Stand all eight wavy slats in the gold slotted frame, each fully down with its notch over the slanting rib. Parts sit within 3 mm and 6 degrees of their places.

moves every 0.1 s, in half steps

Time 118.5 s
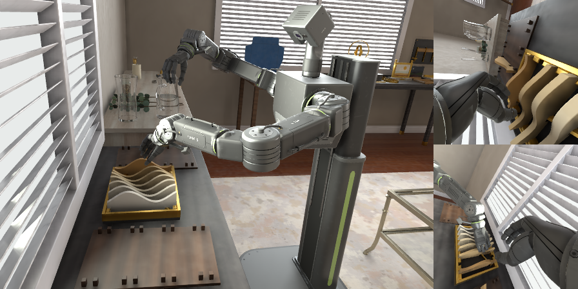C521 R467559548496595469444472422026t513520604i518559605m503559605r489559602l477560592e519550643 L450615509444583496510502401028t513482605i518442605m503441605r489441602l477440592e537575442

R419580576483536471500 L571424511500498500500t500498500
R426590570483536471500e494546504 L575456511
R430600568483536471500e495542502 L564482510
R434606563483538471500 L548494507
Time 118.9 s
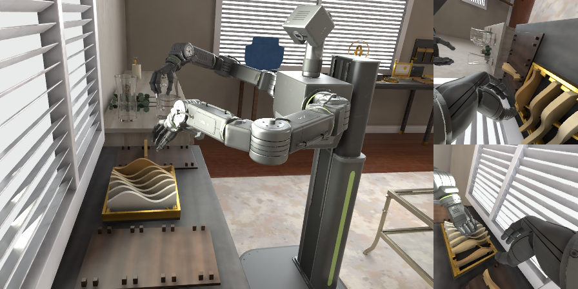C521 R455572560504592460426476437026t513520604i518559605m503559605r489559602l477560592e522557647 L460605511444583495511502401026t513480605i518441605m503441605r489441602l477440592e541569437

R437610558483538471500
R441614555483538471500
R446618553483536471500 L508502502
R451618549485536472500 L506502501
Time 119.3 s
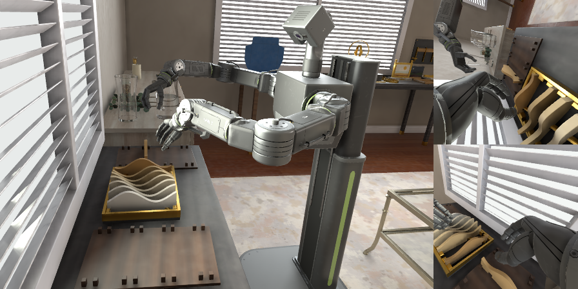C521 R444589569510586450412485455026t513520604i518559605m503559605r489559602l477560592e522564649 L463605512444583495511502401026t513480605i518441605m503441605r489441602l477440592e543569436

R455616544484536474500
R462610539486534475500
R470596532488528478500e471540465
R478578525491524482500e471532465
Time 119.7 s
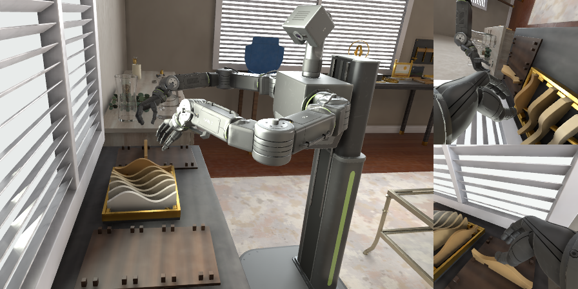C521 R437607575513580441404495473026t513520604i518559605m503559605r489559602l477560592e522571648 L464605512445583496511502401026t513480605i518441605m503441605r489441602l477440592e543569436

R487556516493518487500e475520469
R495540509
R501520503497506496500
R502508501
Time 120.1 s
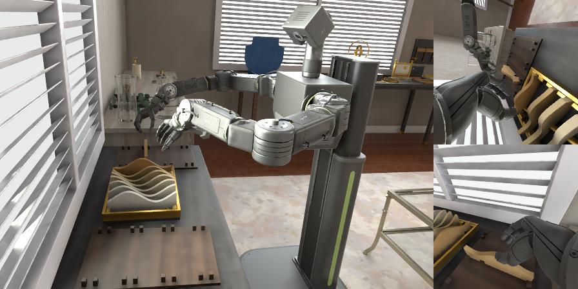C521 R435614577512577437402500481026t513520604i518559605m503559605r489559602l477560592e521573647 L464605512445583496511502401026t513480605i518441605m503441605r489441602l477440592e543569436

hold
hold
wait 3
R505498494
hold
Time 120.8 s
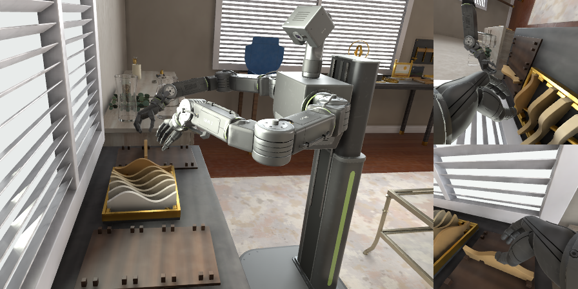C521 R435614577513577437402500481026t513520604i518559605m503559605r489559602l477560592e521573647 L464605512445583496511502401026t513480605i518441605m503441605r489441602l477440592e543569436

hold
hold
hold
R505518498
R504538500502502501500
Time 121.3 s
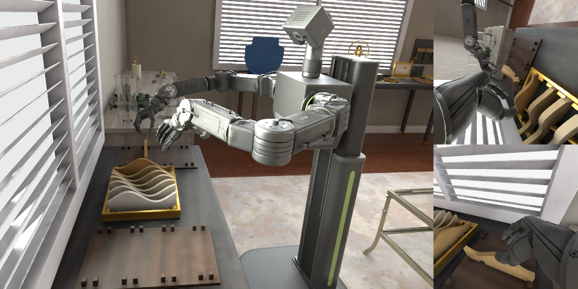C521 R435615577512577437402500481026t513520604i518559605m503559605r489559602l477560592e521573647 L464605512445583496511502401026t513480605i518441605m503441605r489441602l477440592e543569436

R504556500
R504562500t500502500i500497500m500497500r500497500l500498500
R505554498t500505500i500495500m500494500r500495500l500495500
R505542498i500495500r500495500
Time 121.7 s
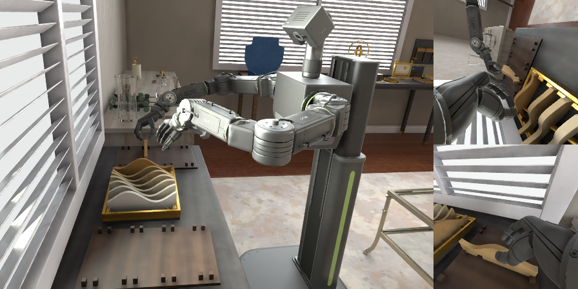C521 R435624577512577437402500482022t513522604i518557605m503556606r489557602l477558592e521577646 L464605512445583496511502401026t513480605i518441605m503441605r489441602l477440592e543569436

Rt500504500i500495500m500494500r500495500l500495500
Rt500504500i500495500m500494500r500495500l500494500
Rt500504500i500495500m500494500r500495500l500494500
Rt500504500i500494500m500494500r500494500l500494500
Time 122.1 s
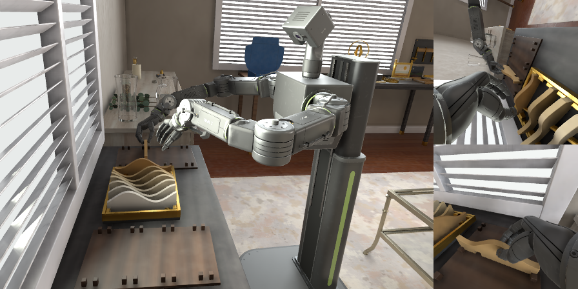C521 R435627577512577437402500482011t513527605i518551606m503550606r489551602l477551592e521578646 L464605512445583496511502401026t513480605i518441605m503441605r489441602l477440592e543569436

Rt500499500i500494500m500499499r500494500l500494500
Rr500494500l500494500
Rt500508498i499498499m501497499r500498499
Rt501516496i499497498m501495499r501498499l500498499
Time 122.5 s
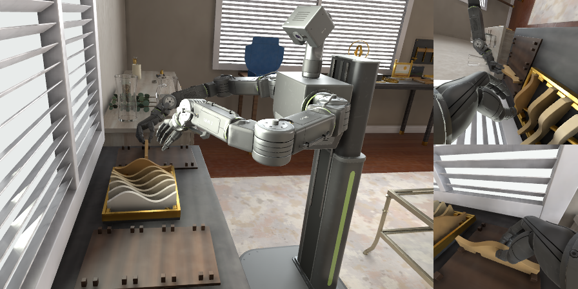C521 R435626577512577437402500482010t513524605i518546606m503548605r489546603l476546593e520578646 L464605512445583496511502401026t513480605i518441605m503441605r489441602l477440592e543569436

R505494498t502521493i499496497m500495498r501497499l501498499
R505480498r501498499
R507456499499506502500t502518494i500494498m500495498r500497499
R507432499499516502500t501516495m501494498
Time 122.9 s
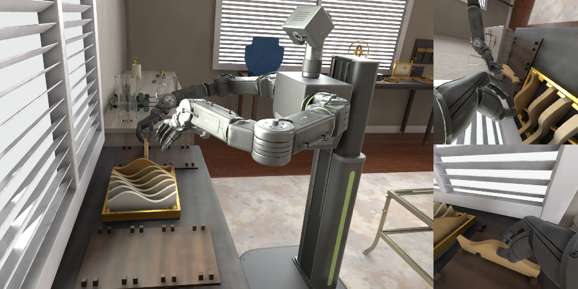C521 R435624577512577437402500482007t513528604i518548605m503547605r490547603l476546592e521577646 L463605512445583496511502401026t513480605i518441605m503441605r489441602l477440592e543569436

R507410504501528503500e495442502
R505398507501538503500i499491496
R500398522501546503500
R493408541499548502500
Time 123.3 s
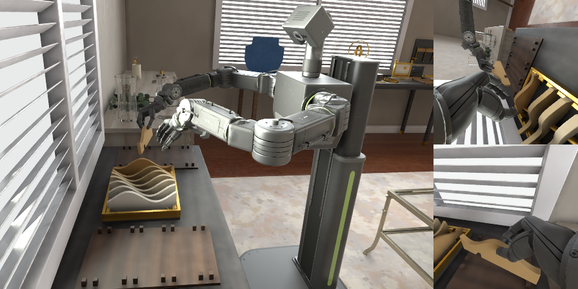C521 R434610578500577436400499499007t514528605i518549605m504547606r489546602l477544592e524567650 L464605512445583496511502401026t513480605i518441605m503441605r489441602l477440592e543569436

R486430563499550502500
R479456577499548502500t499515494i500491497
R478478579498544504500
R478492574499538502500
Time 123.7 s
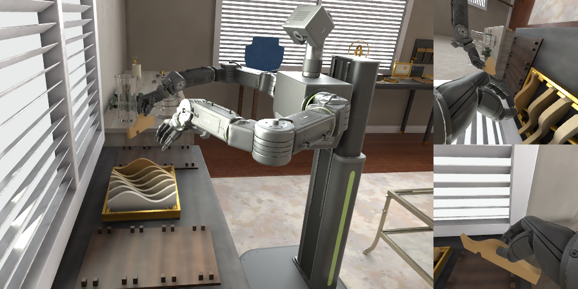C521 R430601589482577438403498525007t514528604i518549605m504547606r489545602l477544592e528563654 L464605512445583496511502401026t513480605i518441605m503441605r489441602l477440592e543569436

R485500557499530502500
R491502540499522502500t498515495m500495497
R497502523501514503500
R501500512
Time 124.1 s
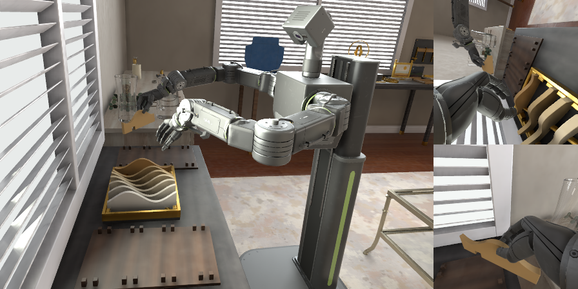C521 R427600598473576441408497539007t514528604i518548605m504547605r489545602l477544592e529564655 L464605512445583496511502401026t513480605i518441605m503441605r489441602l477440592e543569436

Re475494478
hold
hold
hold
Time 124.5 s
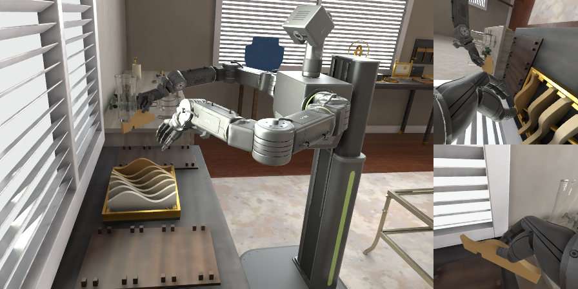C521 R427600598472576442408496540007t514528605i518548605m504547605r489545602l477544592e529563655 L464605512445583496511502401026t513480605i518441605m503441605r489441602l477440592e543569436

hold
hold
B499505501
Rt497516495i499493498 B496513504
B493524507
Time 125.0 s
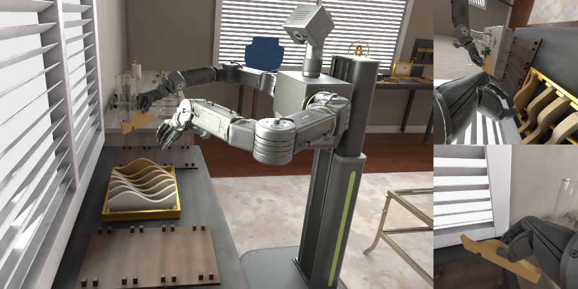C521 R427601596472576441408497539007t513528605i518548605m504547605r489545602l477544592e530563653 L464605510445583495512502401026t513480605i518441605m503441605r489441602l477440592e544569434

B489534509
L505504491502500501500 B486543511
B483550513
B483556515
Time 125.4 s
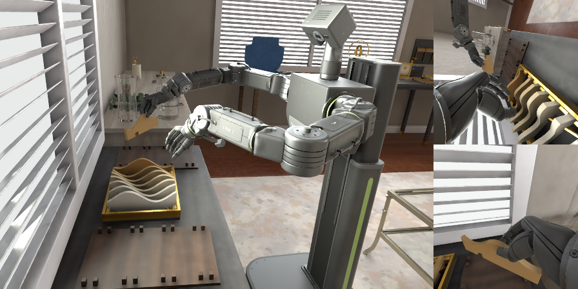C521 R436599575473576441407496536007t513528605i517549606m503547605r489546602l477544592e533563634 L476604489444583494515502401026t513480605i518441605m503441605r489441602l477440592e556570417

B484561517
L491506500 B484565519
R496504498 B483568519
B482570519
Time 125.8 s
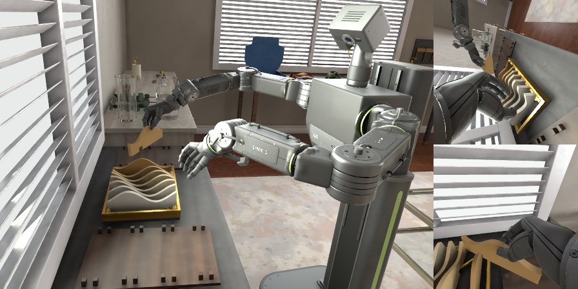C521 R446601542477576439405497531007t513528605i517549606m503547605r489546602l477544592e540564605 L490605459445583491520502402026t513480605i518441605m503441605r489441602l477440592e574570391

B481569519
L504500500 B481566519
B481562518
B483558516
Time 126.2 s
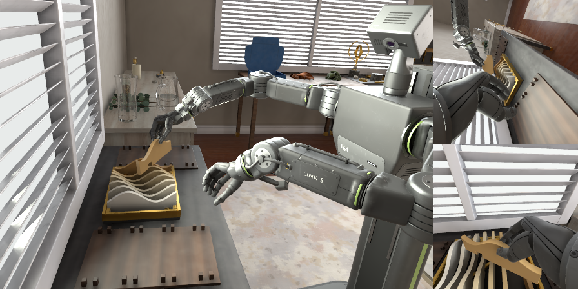C521 R459600507480576439404496526007t513528605i517549606m503547605r489546602l477544592e550564575 L508605427445583488525503403026t513480605i518441605m503441605r489441602l477440592e595570364

B484552514
B487544512
B489535510
B493526508
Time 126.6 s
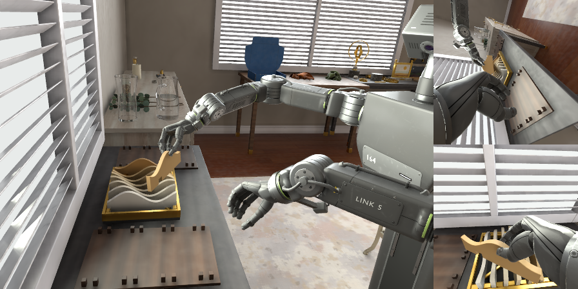C521 R470600484482576438403496523007t513528605i517549606m503547605r489546602l477544592e558564556 L521605405446583486528503404026t513480605i518441605m503441605r489441602l477440592e610570347

B495516505
hold
hold
hold
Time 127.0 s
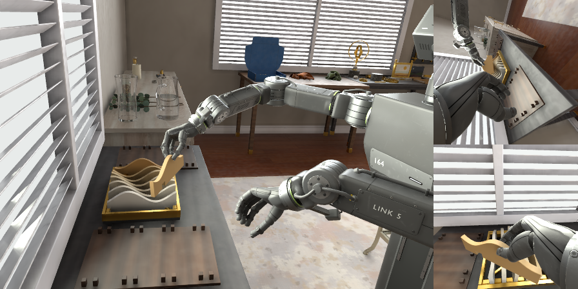C521 R472600479483576438403496522007t513528605i517549606m503547605r489546602l477544592e560564552 L524605401446583486529503404026t513480605i518441605m503441605r489441602l477440592e614570343

hold
hold
hold
R499500506500508500500
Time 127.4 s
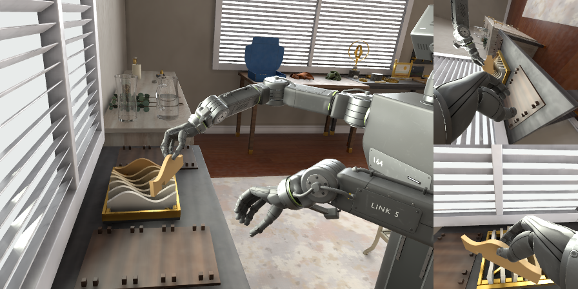C521 R472600480483576438403496522007t513528605i517549606m503547605r489546602l477544592e560564552 L524605402446583486529502404026t513480605i518441605m503441605r489441602l477440592e614570343

R493500519500516500500
R487500534502528501500
R481498546501540503500
R476498555501546503500t497515494i500492496m500494497
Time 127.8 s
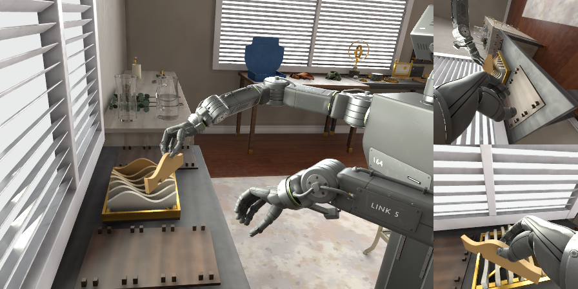C521 R470600484476577440406496534007t513528605i517549606m503547605r489546602l477544592e560564552 L524605402446583486529502404026t513480605i518441605m503441605r489441602l477440592e614570343

R473500558501550503500
R472500560501552503500
R472500560501552503500
R472500560503552504500
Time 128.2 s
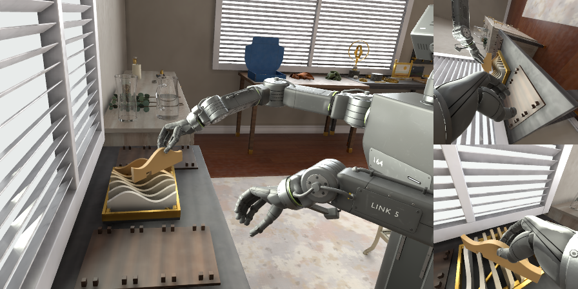C521 R465600494459576450419495558007t512528605i518548605m503547605r489546602l477544592e560565552 L524605402446583486529502404026t513480605i518441605m503441605r489441602l477440592e614570343

R472500560503552504500i500493498m501495498e481494475
R471500557503552504500e480492472
R471500557501552503500e475490465
R471500557501552503500
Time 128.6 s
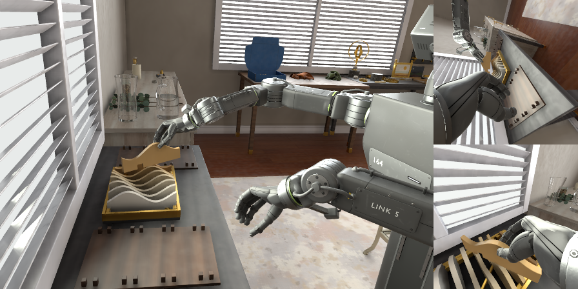C521 R459600504446576464438493578007t512528604i518548605m504547605r489546602l477544592e557565548 L524605402446583486529502404026t513480605i518441605m503441605r489441602l477440592e614570343

R471500557502552501500
R471500557502552501500
R473502554502548501500
R477510546501538503500
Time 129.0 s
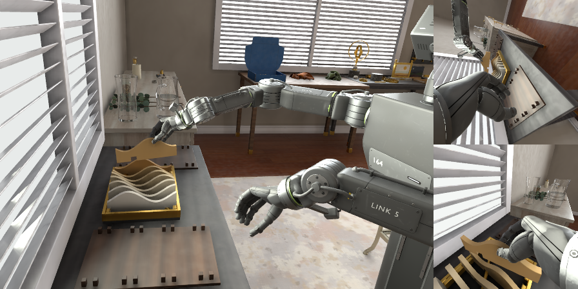C521 R454600514438576481462493592007t512528604i518548605m504547605r489546602l477544592e553565542 L524605402446583486529502404026t513480605i518441605m503441605r489441602l477440592e614570343

R481520537501526503500
R489526526502516501500
R495528513502508501500
R500520504
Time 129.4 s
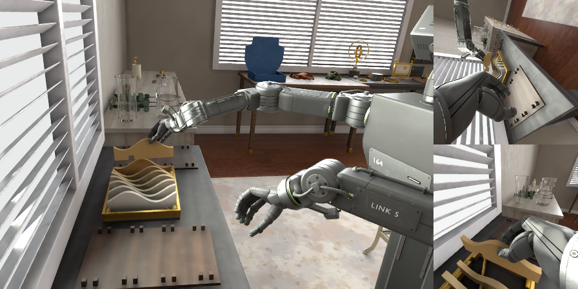C521 R451604519436576489474492596007t512528604i518548605m504547605r489546602l477544592e551567538 L524605402446583486529502404026t513480605i518441605m503441605r489441602l477440592e614570343

hold
hold
Rt499515495
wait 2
R502514496
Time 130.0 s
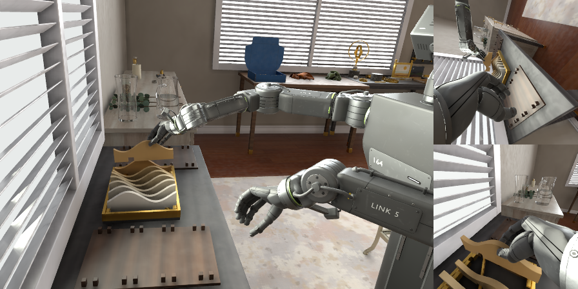C521 R451605519435576489474492596007t512528605i518548605m504547605r489546602l477544592e551567538 L524605402446583486529502404026t513480605i518441605m503441605r489441602l477440592e614570343

R500528496498500499500
R500542496
R499548497499502497500
R501550498e495512484
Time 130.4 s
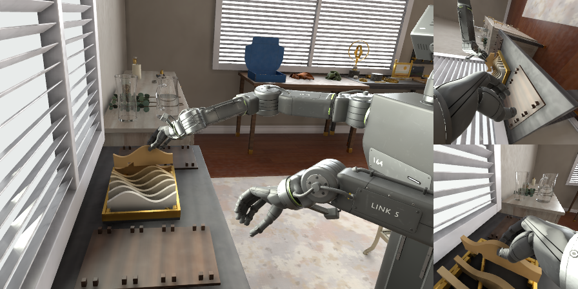C521 R450611519436576489474493596007t512528605i518548605m504547605r489546602l477544592e551570537 L524605402446583486529502404026t513480605i518441605m503441605r489441602l477440592e614570343

R504548497e496512487
R504544500e496508489
R503538499
R498530499
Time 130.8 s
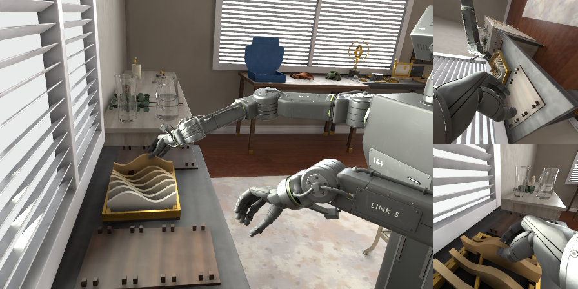C521 R450618519436576489475493596007t512528605i518548605m504547605r489546602l477544592e550572535 L524605402446583486529502404026t513480605i518441605m503441605r489441602l477440592e614570343

R495524497
R495522497499500502500
R498522499
R506526501498500508500
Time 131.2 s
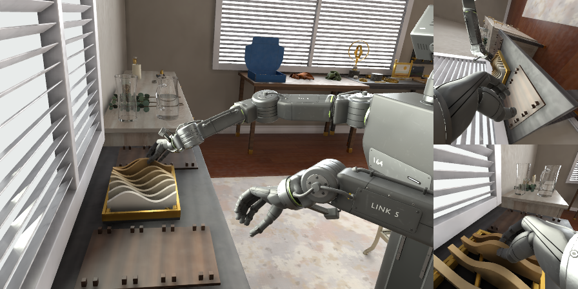C521 R449622518436576489475493596007t512528605i518548605m504547605r489546602l477544592e549574533 L524605402446583486529502404026t513480605i518441605m503441605r489441602l477440592e614570343

R513528502499500511500
R513524502499500511500
Rt500515495i499494498m500494497r500498499
hold
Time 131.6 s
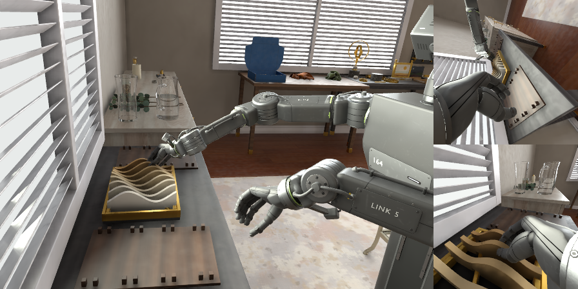C521 R450625519433573488475492597007t512528605i518548605m504547605r489546603l477544592e550576534 L524605402446583486529502404026t513480605i518441605m503441605r489441602l477440592e614570343

hold
hold
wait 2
R503498499t500508498i500497499m500497499r500499500
R503496499t499500500i500499500m500499500r500500501
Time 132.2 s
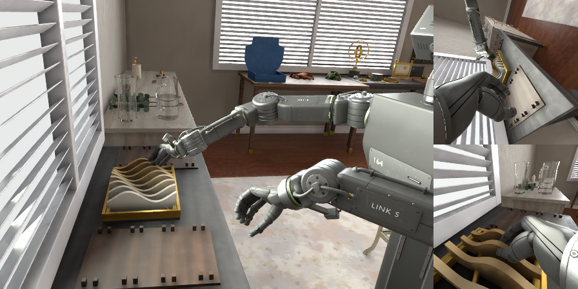C521 R451625519432573488475492597008t513527605i518548605m503547605r489546603l477544592e550576535 L524605402446583486529502404026t513480605i518441605m503441605r489441602l477440592e614570343

Rt500499500i500501500m500501500r500501500l500501500
Rt500499500i500502500m500502500r500502499l500502500
Rt500499500i500503500m500503500r500503499l500503500
Rt500498500i500503500m500503500r500504500l500504500
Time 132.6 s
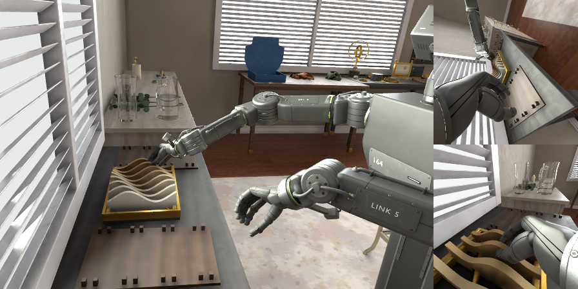C521 R451625519432573488475492597012t512525605i518551605m503549605r489548602l477546592e550576535 L524605402446583486529502404026t513480605i518441605m503441605r489441602l477440592e614570343

hold
Rm500502500r500502500l500503500
Rt500501500i500501500m500503500r500504500l500507500
Rm500502500
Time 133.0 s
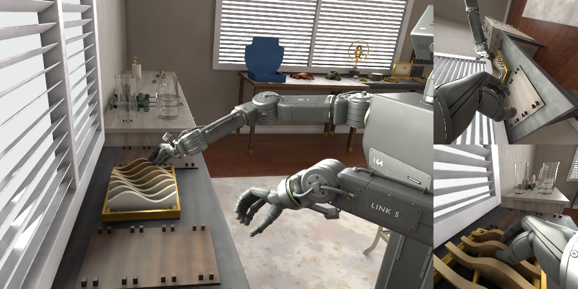C521 R451625519432573488475492597016t512524605i518553605m503552605r489552602l477552592e550576535 L524605402446583486529502404026t513480605i518441605m503441605r489441602l477440592e614570343

hold
Rr501501500
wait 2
R501488498
R502474496t500499500i500502500m500502500r500502500l500502500
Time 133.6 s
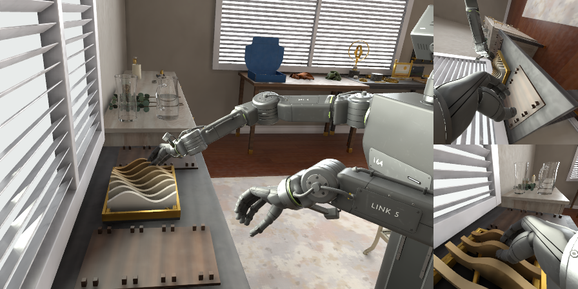C521 R451625519432573488475492597016t512525605i518553605m503553605r490554602l477555592e550576535 L524605402446583486529502404026t513480605i518441605m503441605r489441602l477440592e614570343

R502450496500500504500t500493500i500508500m500508500r500507500l500508500
R504432497498500508500t500488500i500512500m500513500r500510500l500511500
R504414500498500513500r500510500l500510500e510458525
R504408500497500514500
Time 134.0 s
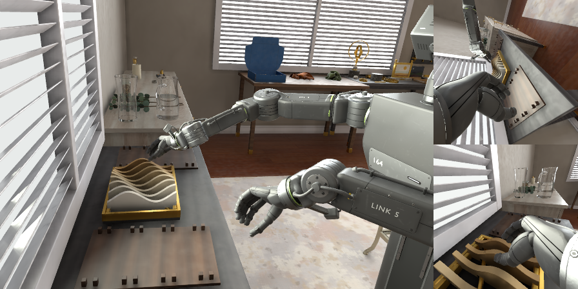C521 R451615518430570488475492597036t512515605i518563606m503564605r490563602l477565592e551572537 L524605402446583486529502404026t513480605i518441605m503441605r489441602l477440592e614570343

R504414502497500514500
R503426499498500513500
R502446501497500510500
R503464499
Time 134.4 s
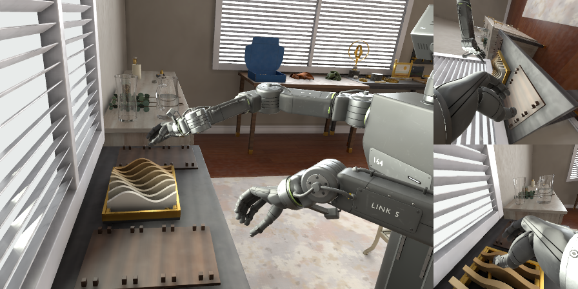C521 R451604518426566487476492597040t512513605i518565605m503566605r490566602l477567592e553568541 L524605402446583486529502404026t513480605i518441605m503441605r489441602l477440592e614570343

R503480499500500504500
hold
hold
hold
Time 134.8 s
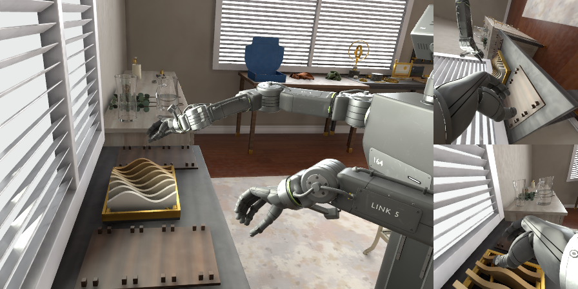C521 R451600518424564487476491597040t512513605i518565605m503566605r490566602l477567592e553567541 L524605402446583486529502404026t513480605i518441605m503441605r489441602l477440592e614570343

hold
hold
hold
hold
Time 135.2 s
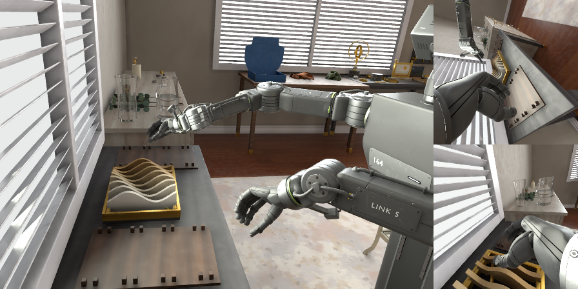C521 R451600518424564487476491597040t512513605i518565605m503566605r490566602l477567592e553567541 L524605402446583486529502404026t513480605i518441605m503441605r489441602l477440592e614570343

hold
hold
hold
hold
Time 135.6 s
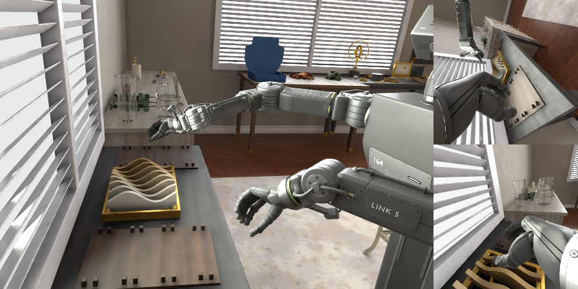C521 R451600518424564487476491597040t512513605i518565605m503566605r490566602l477567592e553567541 L524605402446583486529502404026t513480605i518441605m503441605r489441602l477440592e614570343

done
